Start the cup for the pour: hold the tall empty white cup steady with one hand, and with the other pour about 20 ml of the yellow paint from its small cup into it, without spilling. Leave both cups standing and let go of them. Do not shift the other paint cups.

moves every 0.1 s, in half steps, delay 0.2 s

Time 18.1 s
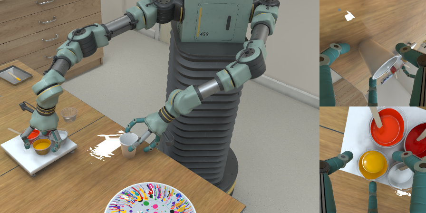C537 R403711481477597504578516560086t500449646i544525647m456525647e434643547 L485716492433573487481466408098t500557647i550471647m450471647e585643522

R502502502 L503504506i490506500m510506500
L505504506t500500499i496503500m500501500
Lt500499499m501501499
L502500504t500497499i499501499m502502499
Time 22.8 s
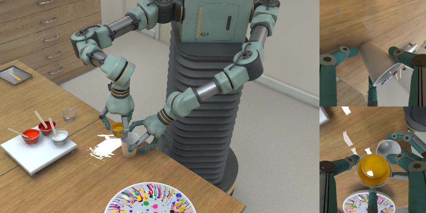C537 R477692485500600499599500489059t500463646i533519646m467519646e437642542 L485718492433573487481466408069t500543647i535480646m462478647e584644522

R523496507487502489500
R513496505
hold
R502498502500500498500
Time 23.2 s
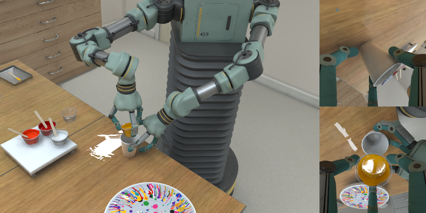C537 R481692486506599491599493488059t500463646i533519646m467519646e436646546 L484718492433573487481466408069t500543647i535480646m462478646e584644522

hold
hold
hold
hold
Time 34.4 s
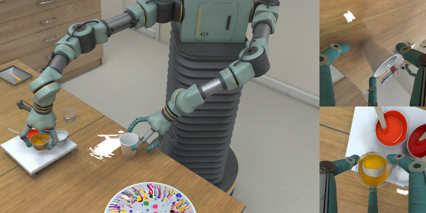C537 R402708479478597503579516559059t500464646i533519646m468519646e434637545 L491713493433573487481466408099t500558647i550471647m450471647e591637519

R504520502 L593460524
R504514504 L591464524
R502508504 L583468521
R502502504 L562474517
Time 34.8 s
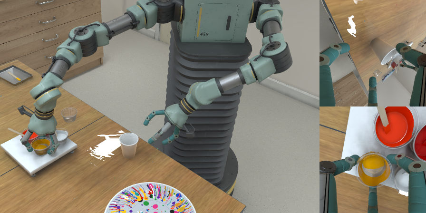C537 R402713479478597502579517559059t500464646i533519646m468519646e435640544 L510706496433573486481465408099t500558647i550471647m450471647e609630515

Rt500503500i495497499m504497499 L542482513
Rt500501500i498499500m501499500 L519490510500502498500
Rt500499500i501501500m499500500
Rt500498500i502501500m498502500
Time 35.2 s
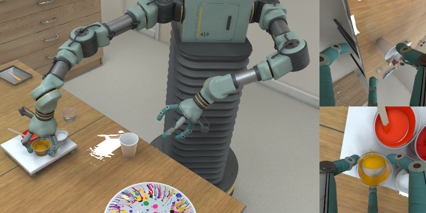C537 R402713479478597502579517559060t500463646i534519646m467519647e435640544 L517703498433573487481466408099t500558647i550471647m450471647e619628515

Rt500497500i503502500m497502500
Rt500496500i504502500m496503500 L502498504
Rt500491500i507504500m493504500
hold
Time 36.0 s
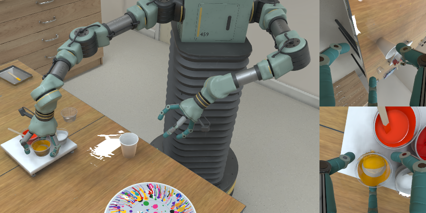C537 R402714479478597502579517559080t500453646i542524646m459524647e435640544 L517703498433573487480466408099t500558647i550471647m450471647e618628515

hold
R502494504
hold
hold
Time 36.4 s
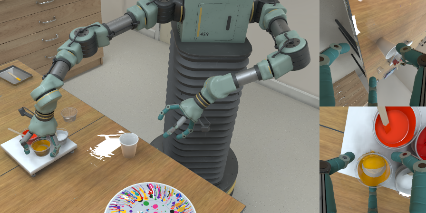C537 R402714479478597502579517559080t500452646i542524646m458524647e435640544 L517703498433573487480466408099t500558647i550471647m450471647e618628515

hold
hold
hold
R504494504
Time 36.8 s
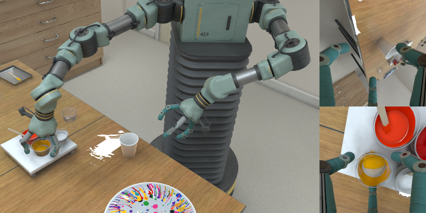C537 R402713479478597502579517559080t500452646i542524646m458524647e435640545 L517703498433573487480466408099t500558647i550471647m450471647e618628515

hold
hold
hold
R502490504t500497500i502501500m498501500
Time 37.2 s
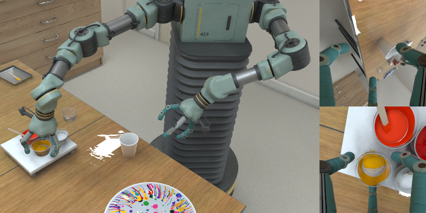C537 R403713479478597502579517559080t500452646i542524646m458524647e435640545 L517703498433573487480466408099t500558647i550471647m450471647e618628515

R504484504
R507470505t500498500
R509460507 L502498504
R509450509
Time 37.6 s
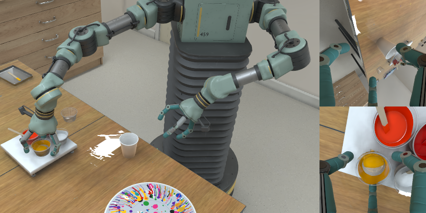C537 R403711479478597502579517559084t500450646i543525646m457525647e434639545 L517703498433573487480466408099t500558647i550471647m450471647e618628515

R509442509
R513424511
R519404512502502500500t500496500i503502500m497502500
R541396507510508503500
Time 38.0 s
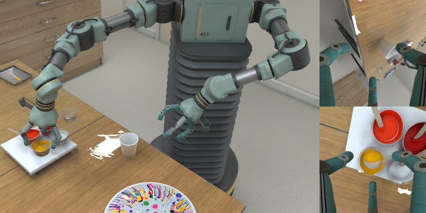C537 R404701480478597502579517559084t500450646i543525646m457525647e431633549 L517703498433573487480466408099t500558647i550471647m450471647e618628515

R567404505519516504500m497502500
R594424497529526507500
R610442494537532508500e580452402 L502498502e494500499
R620456491537536508500e597452394 Le492496501
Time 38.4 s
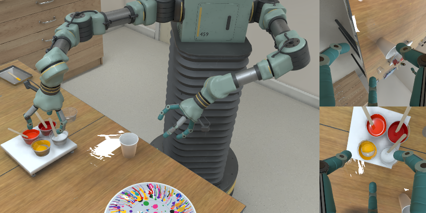C537 R415684482476596514584513553091t500446646i546527646m454527647e434625544 L517703498433573487480466408099t500558647i550471647m450471647e618628515

R620464493531536509500e598454404
R621478498517534508500
R619494503503530506500
R612516512484524502500
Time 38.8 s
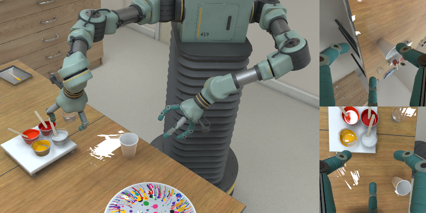C537 R440677480478590538594510532092t500446646i546527646m453527647e449616529 L517703497433573487480466408099t500558647i550471647m450471647e618627515

R601528519470516497500
R592532530459512495500
R589528540453508493500
R588526548449506492500
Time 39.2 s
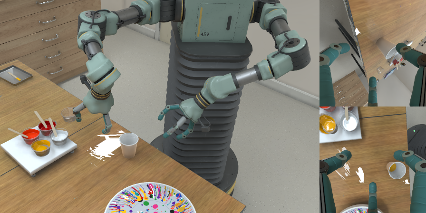C537 R457682482481595526597513521092t500446646i546527646m453527647e443621534 L516703498433573487480466408099t500558647i550471647m450471647e618627515

R589522558447504490500 L502498504
R588524563446502488500
R577534560451502489500
R564546547459502491500
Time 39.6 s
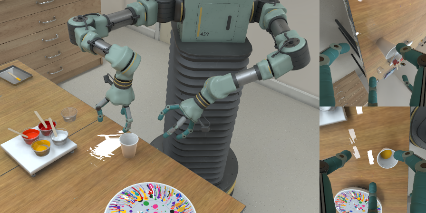C537 R473687491486599493598515514092t500446646i546527646m453527647e433630546 L517703498433573487480466408099t500558647i550471647m450471647e618627515

R539546528475500493500
R517536510489500495500
R504518500
hold
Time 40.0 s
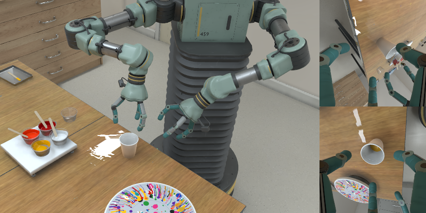C537 R482696496491596474599513511092t500446646i546527646m453527647e430637552 L516703498433573487480466408099t500558647i550471647m450471647e618627515

R502498502
hold
Rt500501500i499499500m501500500
R500502502t500503500i496498500m504498500
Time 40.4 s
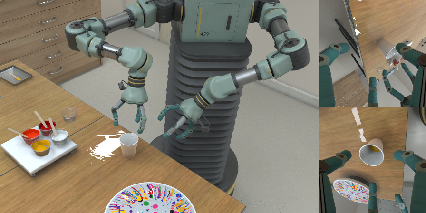C537 R482697496491596474599512511092t500446646i546527646m453527647e430637552 L516703498433573487480466408099t500558647i550471647m450471647e618627515

R500510498t500505500i493496500m506496500
R499526492t500503500i497498500m503498500
R496542486t500499500i502501500m499501500
R494552485
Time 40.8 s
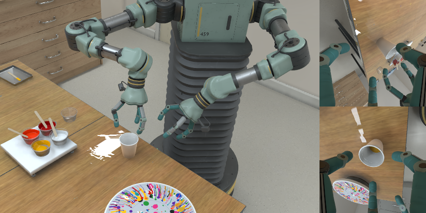C537 R481700495491596474599512511082t500450646i542524646m458524647e430638552 L517703498433573487480466408099t500558647i550471647m450471647e618627515

R494556485
R497550488
R499542494m499500500
R502530498498500498500
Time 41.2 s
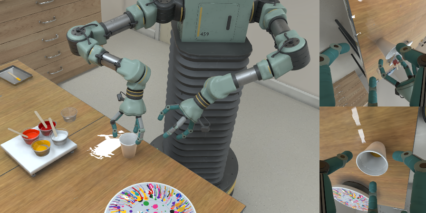C537 R480710492491596475599512511087t500448646i545526646m456526647e432643551 L517703498433573487480466408099t500558647i550471647m450471647e618627515

R500520500
R500508500
hold
hold
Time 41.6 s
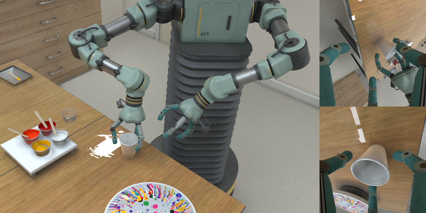C537 R480715492492596474599512511088t500448646i545526646m455526647e432646552 L516703498433573487480466408099t500558647i550471647m450471647e618627515

Rt500505500i495497500m504497500
Rt500512500i489494500m510494500
Rt500512500m510494500
Rt500512500i490494500m511494500
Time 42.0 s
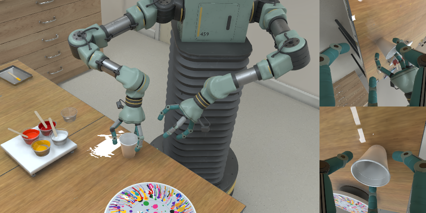C537 R480715491492596474599512511078t500453647i540523646m459523647e432646552 L517703498433573487480466408099t500558647i550471647m450471647e618627515

Rt500501500i498499500m502499500
R502498502t500503499i495497499m505497499
hold
Rt500505499i494496499m506496499
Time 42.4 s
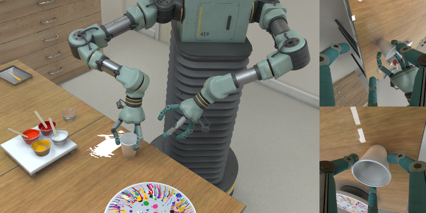C537 R480715491492596474599512511064t500460646i534520647m465520647e432646552 L517703498433573487480466408099t500558647i550471647m450471647e618627515

hold
Ri494497499m506497499
R502494502
R502490502
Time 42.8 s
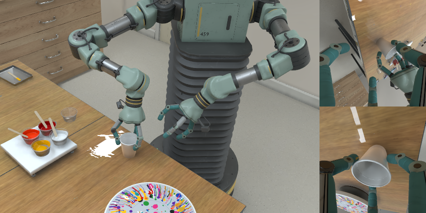C537 R480715491492596474599512511063t500461646i534519646m465520647e432646552 L517703498433573487480466408099t500558647i550471647m450471647e618627515

R502482502
R500468502
R500460502
R502464504
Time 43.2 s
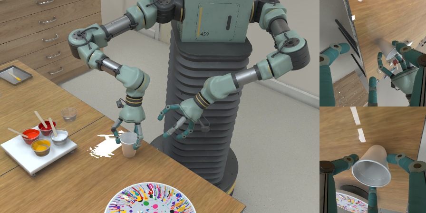C537 R480711491492596474599512511063t500461646i534519647m466520647e432645552 L516703498433573487480466408099t500558647i550471647m450471647e618627515

R502474502
R502486502
R502492502
hold
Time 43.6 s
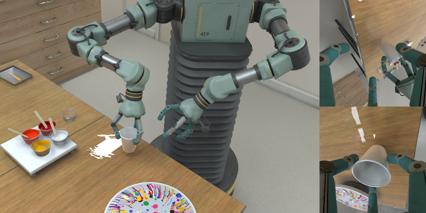C537 R480707491492596474599512511063t500461646i534519647m466520647e431643552 L517703498433573487480466408099t500558647i550471647m450471647e618627515

hold
hold
hold
hold
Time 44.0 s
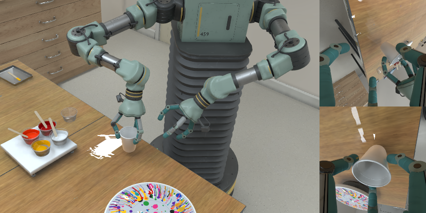C537 R480707491492596474599512511063t500461646i534519647m466520647e431643552 L516703498433573487480466408099t500558647i550471647m450471647e618627515

R500498500
hold
hold
hold
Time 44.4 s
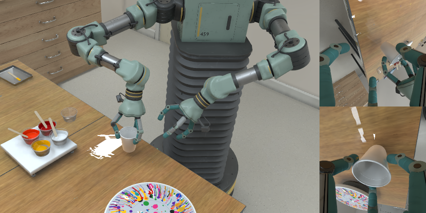C537 R480707491492596474599512511063t500461646i534519647m466520647e431643552 L517703498433573487480466408099t500558647i550471647m450471647e618627515

R491496495
R478496486
R454496469500502502500
R433496457500504502500
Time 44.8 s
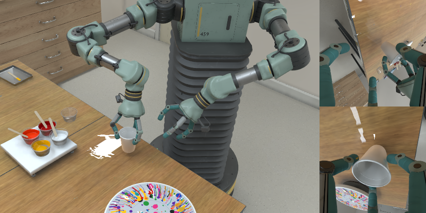C537 R478707490492596474599512511063t500461646i534519647m466520647e431643552 L517703498433573487480466408099t500558647i550471647m450471647e618627515

R415494443500506500500e496484500
R406494438500506500500e500488496
R404494434
R404496436500504500500
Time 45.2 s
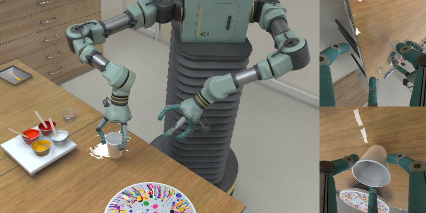C537 R463707480491596475599512508063t500461646i534519646m466520647e430640553 L516703498433573487480466408099t500558647i550471647m450471647e618627515

R404494436500506500500
R406496436500506502500
R415508443
R430520452498504502500
